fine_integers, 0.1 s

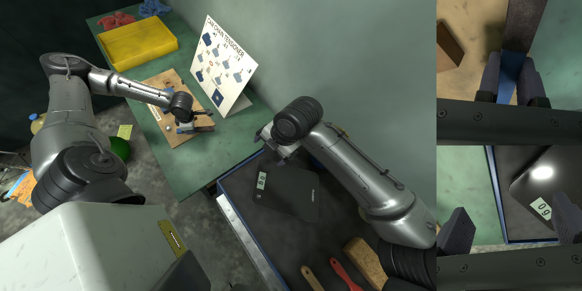R 442 78 201, 0 0 -100, 0 -100 0, 94. L 311 396 41, -1 0 -100, -56 -83 0, 23. Base. Camera 197 46 638, 25 31 -92, 78 -63 0
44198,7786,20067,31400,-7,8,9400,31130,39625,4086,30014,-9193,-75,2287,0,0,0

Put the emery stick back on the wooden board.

44177,7852,20050,31411,-6,5,9400,31130,39628,2886,29979,-9213,-70,1371,4,28,0
